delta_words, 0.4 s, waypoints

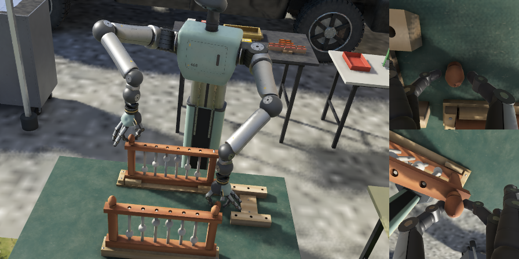R -191 1152 1538, 0 100 0, -89 0 -45, 25, tips 0 -22 144, 23 86 142, 0 21 146, -23 77 145. L 237 1386 1379, 0 100 0, -100 0 6, 43, tips 0 31 145, 23 -100 131, 0 -29 146, -23 -103 129. Base. Camera 2199, 5 57 82, 100 -9 0

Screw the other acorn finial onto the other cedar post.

R down 2 away 1 tipaway 0 close 15t500513495i500500500m500481493r500500500 L down 1 near 1 close 9t500495500i500498498m500505500r500500500 B500500500
